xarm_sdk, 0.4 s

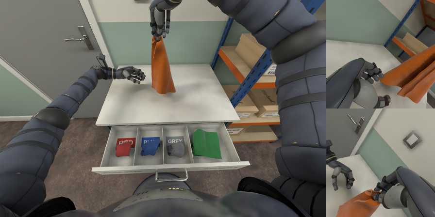R 608 -29 1150, 13 5 -99, 92 36 14, 0, tips 18 42 125, 23 57 127, 5 53 126, -12 47 122, -27 49 109. L 653 77 923, -47 -81 -34, -87 50 0, 41, tips 15 -19 125, 21 -75 125, 4 -75 125, -12 -76 121, -28 -78 109. Base. Head -5 52. Camera 125 -7 1310, 61 -5 -79, -9 -100 0
right.set_servo_cartesian([607.7, -28.6, 1149.5, 171.9, -0.1, 111.3])
right.set_gripper_position(0)
right.move_thumb(17.6, 41.9, 124.8)
right.move_index(23.1, 56.8, 126.6)
right.move_middle(5.2, 52.6, 125.6)
right.move_ring(-12.3, 46.6, 121.6)
right.move_little(-27.2, 48.6, 109.5)
left.set_servo_cartesian([653.1, 76.6, 923.1, 179.9, -69.8, -119.7])
left.set_gripper_position(366)
left.move_thumb(14.7, -18.9, 124.6)
left.move_index(21.2, -74.9, 125.3)
left.move_middle(4.2, -75.3, 125.1)
left.move_ring(-12.4, -76.0, 121.5)
left.move_little(-27.6, -77.7, 109.1)
base.move(0.0, 0.0, 0.0)
head.move(-5.0, 52.0)

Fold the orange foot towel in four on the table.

right.set_servo_cartesian([580.6, -28.8, 1150.2, 171.8, 0.0, 116.2])
right.move_thumb(20.3, 79.2, 103.7)
right.move_index(19.2, 34.0, 115.7)
right.move_middle(4.4, 42.4, 120.7)
right.move_ring(-12.3, 46.5, 121.5)
right.move_little(-27.1, 48.5, 109.5)
left.set_servo_cartesian([657.2, 87.9, 923.6, 180.4, -66.4, -121.4])
left.set_gripper_position(368)
left.move_thumb(14.8, -18.6, 124.6)
left.move_index(21.1, -75.0, 125.3)
left.move_middle(4.2, -75.4, 125.1)
left.move_ring(-12.4, -76.1, 121.4)
left.move_little(-27.6, -78.0, 109.1)
head.move(-4.9, 52.0)
